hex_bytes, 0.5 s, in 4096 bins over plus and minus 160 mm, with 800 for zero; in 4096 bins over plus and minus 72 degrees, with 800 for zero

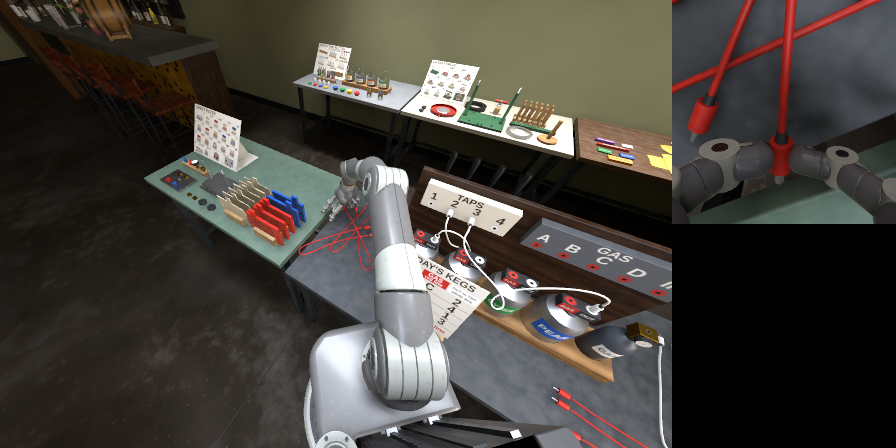R 43 864 820, -8 99 12, -90 -2 -44, 10, tips 0 -19 159, 30 94 176, 0 13 161, -30 107 171. Base. Camera 1669, 0 77 64, 100 0 0

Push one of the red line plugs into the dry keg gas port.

81F80891E7FC8067FEFFF8007A18368008107FB8008808448008A77967FF8007FE
